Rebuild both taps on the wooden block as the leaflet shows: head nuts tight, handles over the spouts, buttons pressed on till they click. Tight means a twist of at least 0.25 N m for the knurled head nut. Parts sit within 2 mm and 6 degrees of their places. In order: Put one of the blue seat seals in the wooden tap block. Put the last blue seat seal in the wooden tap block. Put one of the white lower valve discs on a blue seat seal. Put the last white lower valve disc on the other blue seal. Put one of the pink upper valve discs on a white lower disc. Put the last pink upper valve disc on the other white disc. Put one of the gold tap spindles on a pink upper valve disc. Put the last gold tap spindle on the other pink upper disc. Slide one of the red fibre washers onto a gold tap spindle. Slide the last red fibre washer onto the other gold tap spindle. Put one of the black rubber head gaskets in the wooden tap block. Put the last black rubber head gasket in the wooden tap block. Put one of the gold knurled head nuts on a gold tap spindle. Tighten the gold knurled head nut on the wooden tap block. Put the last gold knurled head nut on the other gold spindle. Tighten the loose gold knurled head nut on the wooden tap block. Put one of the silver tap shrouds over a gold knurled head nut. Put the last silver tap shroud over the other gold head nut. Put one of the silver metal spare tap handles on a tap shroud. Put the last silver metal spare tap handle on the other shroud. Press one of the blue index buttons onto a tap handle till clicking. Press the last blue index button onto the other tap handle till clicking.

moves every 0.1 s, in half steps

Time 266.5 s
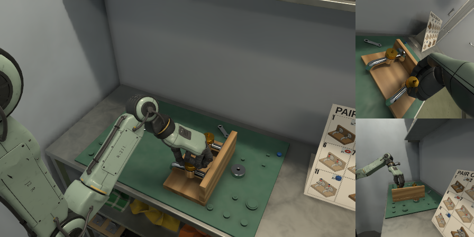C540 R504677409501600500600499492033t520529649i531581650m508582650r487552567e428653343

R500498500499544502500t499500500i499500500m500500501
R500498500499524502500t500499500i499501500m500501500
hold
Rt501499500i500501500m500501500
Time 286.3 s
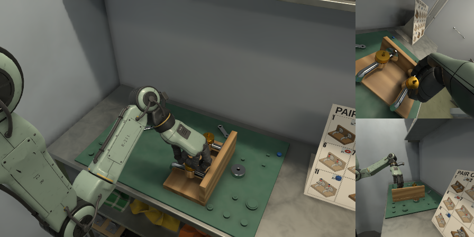C540 R504677409500600499594499465040t517526648i531586650m508586650r487550572e431652348

Rr500499506
Rr500499504
R500500500500498500500r500499502
R500500500500486500500
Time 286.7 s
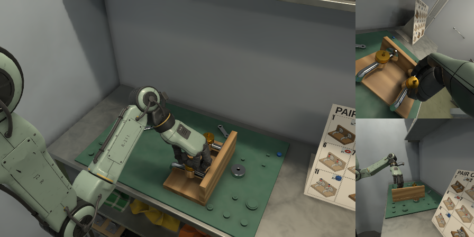C540 R504677409500600499594499465041t519526649i531586650m508586650r487549579e431652348

R500500500500468500500
R500500500500448500500
R500500500500434500500
R498500499503430500500
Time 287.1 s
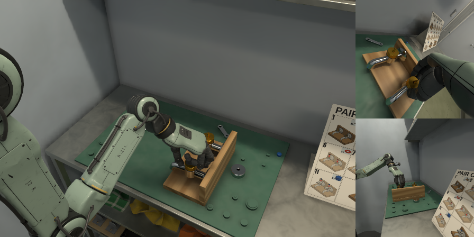C540 R504678409500600499600500502041t519526649i531586650m508586650r487548579e426653341

R498500499503432500500
R500498500501436498500
R501498498501438498500
R501500498503440500500
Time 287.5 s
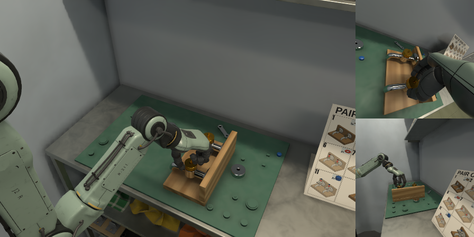C540 R504677409501600499587500550041t519526649i531586650m508586650r487548579e421653336

R500500500502440501500
R500500500500440500500
R502500501500438500500
R501500498502434501500
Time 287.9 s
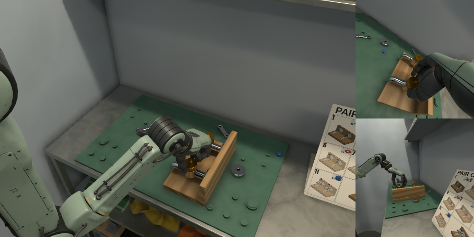C540 R504677409501600500554500584041t519526649i531586650m508586650r487548579e424653338

R501500498502436501500t501504500i500498500m501497500
R501500498500450500500t501506500i500496500m501495500
R500500500499466502500t500506500i500496500m500495500
R500500500499482502500t499500499i500496500m500499499
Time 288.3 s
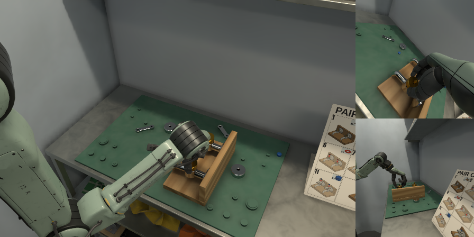C540 R504677409501600501518499598035t520529649i531582650m508583650r487548579e431653342

R500500500500500500500t499504499i500499500m500498499
R500500500500518500500t500514497i499495499m500493498r500500498
R500500500499536502500t501524494i499491498m499489497r500500496
R500500500500554500500t503529492i499489497m499487496
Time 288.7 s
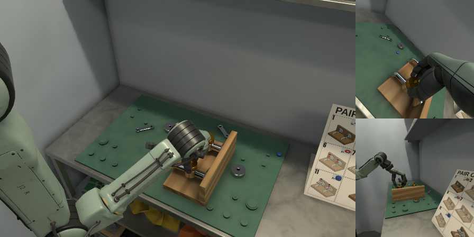C540 R504677409500600500530500596032t518530649i531581650m508582650r487548577e429653341

R502500501500564500500t504526492r500500496
R502498501500566500500t507524493r500500497
R502498501500564497500t511521495i497493498m500488496r500500497
R503498500500564497500t513520495r500501497
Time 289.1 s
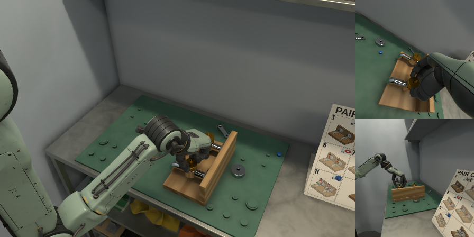C540 R503678409500600500571500571030t511532648i532579649m508582650r487548573e422653337

R503498500500562500500t515519496i497494498m499489496r500501497
R500500500500552500500t516517496m499490496r500501497
R497500503500540500500t516516497m499493498r500501497
R495500506500522500500m500496499
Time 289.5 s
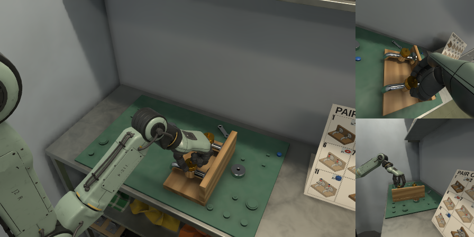C540 R505677408501600500592499539029t512532648i531582650m508578649r487550569e422653336

Rr500502499
R496498507500502500500t514515497m501500500
Rt513514497
Rt511512498i499492499m499500500
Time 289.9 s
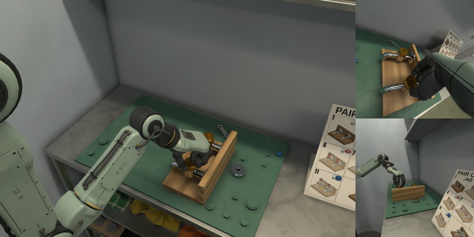C540 R504677408501600500593499536028t514532648i530582650m508576649r487552568e422653335

R496500507502496501500t505506499i499497499m499500500
R496500507502488501500t500499500i500500499
Ri500501500
R498500506499496502500t501499500m501501500
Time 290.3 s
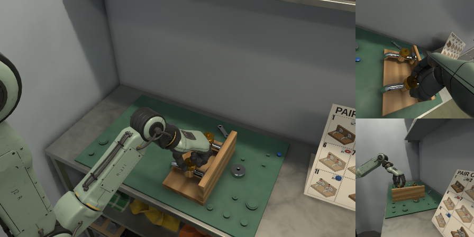C540 R504677408501600500592499540030t512530648i530583649m507577649r487552568e421653335

R496494505i500501500m501502500
R496488505t502499500i500502500m501502500
R497482503t503495500i500505500m500507500r500499502
R500476500t506491500i500508500m500512500r500498506
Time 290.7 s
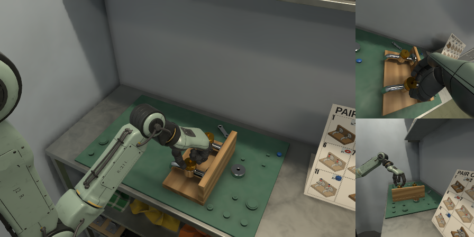C540 R504675409501600500591499541036t514528648i530586650m508581649r487551568e422653336

R500482500t505494500i500505500m500509500r500497508
Rm500504501r500498508
Ri500499500
Rt501501500r500500503
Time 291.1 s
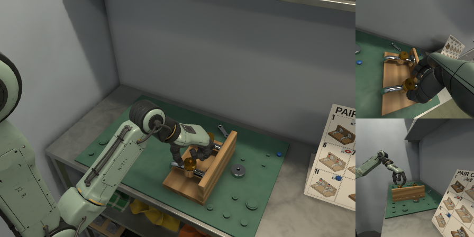C540 R504672409501600500591499541049t518522648i530591650m508590650r487548578e423653337

hold
R501492498r500500501
R503482500
R509470502500496500500
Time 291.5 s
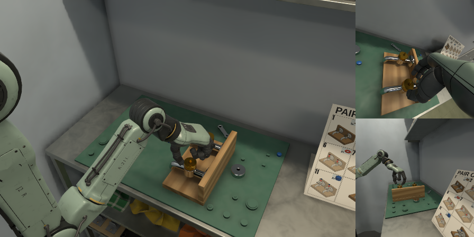C540 R504670409501600500591499541048t519523648i530590650m508590650r487548579e424653338

R520460504500492500500t500499500i500501500m500501500
R540454508500488500500t500496500i500504500m500504500
R559454511500482500500
R576466515499476502500
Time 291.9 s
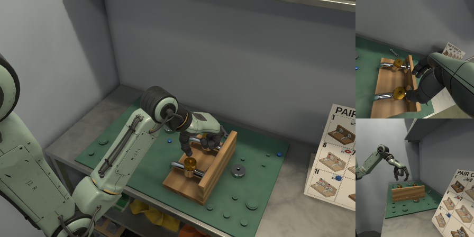C540 R510662410501600500588499548052t519521648i530592650m508592650r487548579e433652346

R586484515499474502500
R586508515502472501500
R582532514503470500500
R571554513501472498500
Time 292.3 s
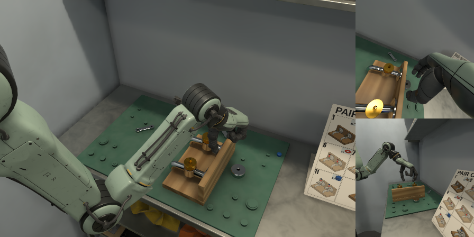C540 R529661414499600500576501565055t519519648i530594650m508593650r487548579e449649353

R559570511501474498500
R545576509501476498500
R533574507501480498500
R523566504501486498500
